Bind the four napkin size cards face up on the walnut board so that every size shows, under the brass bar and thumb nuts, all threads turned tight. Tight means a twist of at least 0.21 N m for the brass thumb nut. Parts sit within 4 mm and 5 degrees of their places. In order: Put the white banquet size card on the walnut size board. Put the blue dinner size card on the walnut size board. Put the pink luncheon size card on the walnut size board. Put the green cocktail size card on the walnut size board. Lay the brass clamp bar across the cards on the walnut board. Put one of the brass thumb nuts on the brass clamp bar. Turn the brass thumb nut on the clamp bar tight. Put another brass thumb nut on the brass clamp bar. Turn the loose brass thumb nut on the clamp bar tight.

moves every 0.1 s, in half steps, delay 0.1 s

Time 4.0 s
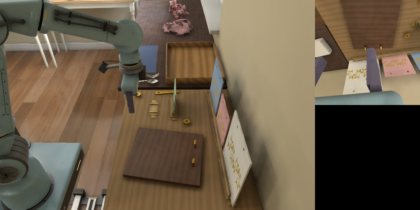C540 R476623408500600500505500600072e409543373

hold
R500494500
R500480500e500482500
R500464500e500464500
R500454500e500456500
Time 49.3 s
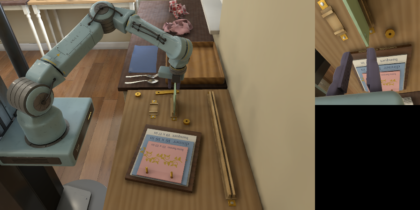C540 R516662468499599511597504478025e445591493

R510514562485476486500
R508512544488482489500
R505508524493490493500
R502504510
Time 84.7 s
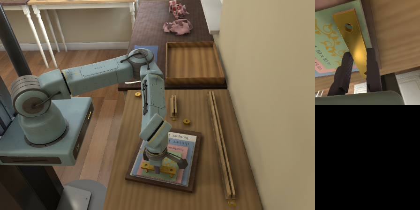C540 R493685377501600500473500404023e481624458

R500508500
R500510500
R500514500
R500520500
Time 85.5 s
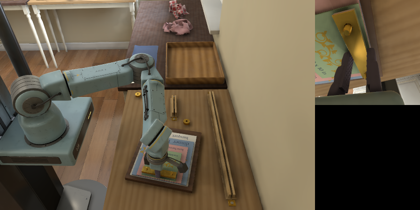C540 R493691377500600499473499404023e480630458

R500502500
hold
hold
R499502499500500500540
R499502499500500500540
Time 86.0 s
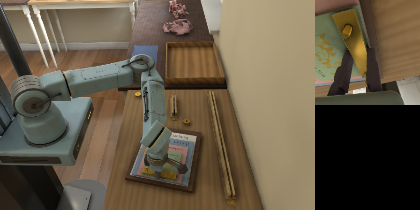C540 R493692377500600499473499404024e481631458

R500502500500500500540
R500500500500500500539
hold
hold
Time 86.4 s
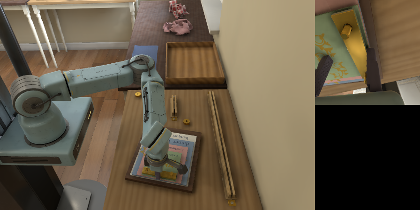C540 R493693377500600499473500404068e481631458

hold
hold
R500500500500496500500
R503500500500488500500
R506500497500478500500
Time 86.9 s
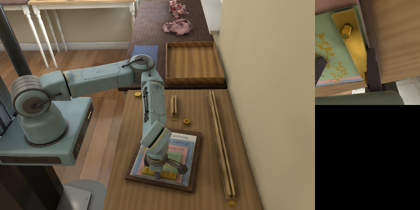C540 R493693377500600499476499403072e481631458

R508500494500470500500e504494490
R510500493500464500500e505490489
R510498493500462500500e504488490
R508498494500462500500
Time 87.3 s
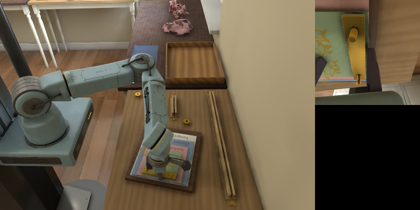C540 R495693376501600500500500400072e481629456

R508500494500462500500
R510500493500462500500
R510500493500462500500
R507500493500462500500
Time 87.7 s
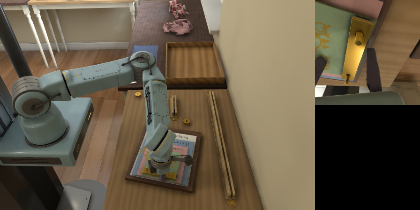C540 R497692375501600500529500404072e482625454

R508500494500462500500
R508500494500462500500e503488491
R508500497500462500500e501492496
R511500500500462500500
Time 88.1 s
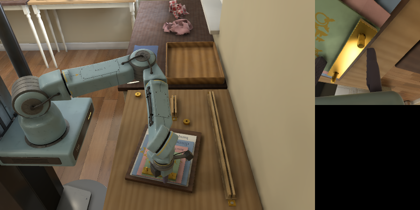C540 R499693373501600500556500417072e483622451

R516500501499464501500
R520500499499464501500
R527500492499462501500
R532500492500456500500
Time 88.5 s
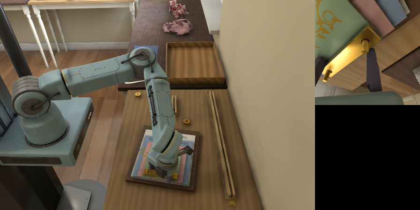C540 R503693373501600500575500434072e483619450

R535500498500454500500
R537500502500454500500e501492493
R536500509500454500500e501498496
R537500513500452500500
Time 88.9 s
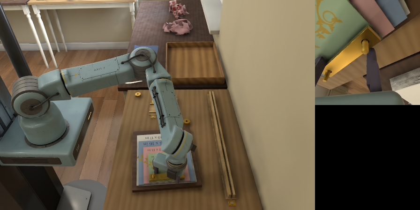C540 R511693373501600501591500460072e484618446

R537498519500452500500
R535498522499454499500
R533500526499456499500
R532500527500458500500
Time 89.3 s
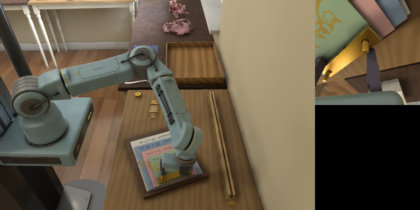C540 R518693377501600500599499483072e484616447

R531500529500458500500
R529498533500460500500
R528498535500460500500
R525498535500460500500e495498514
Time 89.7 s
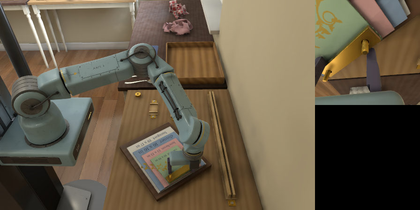C540 R524693384501600501600499506072e483615448

R524500533500462500500e495500514
R521500533500462500500
R522498538500462500500
R520498538500462500500
